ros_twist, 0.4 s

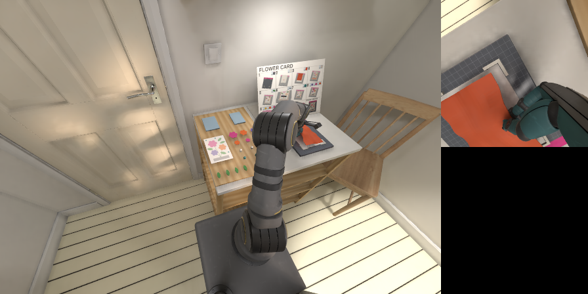R 404 -422 48, 23 -87 -44, -1 45 -89, 0, tips 13 35 104, 18 42 105, 4 43 105. Base. Head -18 50. Camera 13 134 579, 61 -20 -77, -31 -95 0

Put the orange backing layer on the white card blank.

twist: {linear: {x: 0.000, y: 0.003, z: -0.027}, angular: {x: 0.33, y: 0.05, z: 0.05}}
gripper: {position: 0.000}
thumb: {thumb_x: 0.000, thumb_y: 0.000, thumb_z: 0.000}
index: {index_x: 0.000, index_y: 0.000, index_z: 0.000}
middle: {middle_x: 0.000, middle_y: 0.000, middle_z: 0.000}
cmd_vel: {linear: {x: 0.000, y: 0.000}, angular: {z: 0.000}}
head: {pan: 0.00, tilt: 0.00}
